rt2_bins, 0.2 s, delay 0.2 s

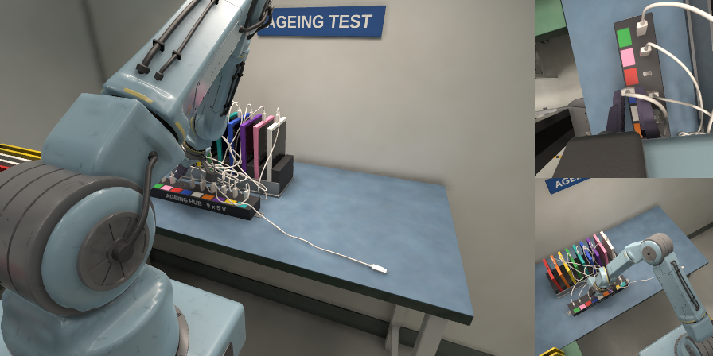R 533 271 900, 0 55 -83, 100 -1 -1, 15. Camera -77 -248 1271, 82 34 -45, 38 -92 0

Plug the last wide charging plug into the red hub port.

0 133 129 125 128 128 128 255
